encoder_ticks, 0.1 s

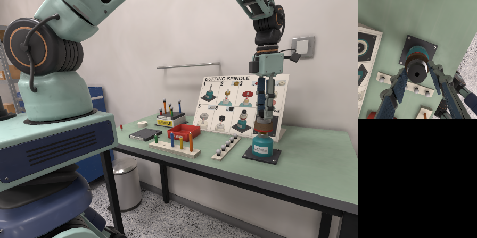R joints 51 50 35 79 -31 60 -141, 543 -290 165, 1 0 -100, -75 -66 -1, 46. Torso joints 378. Base. Camera -117 -495 328, 72 65 -26, 65 -75 -7
2630,2617,2451,2951,1700,2728,438,46,378,0,0,2048

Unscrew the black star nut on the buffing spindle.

2588,2596,2379,2953,1762,2710,715,46,378,0,0,2048
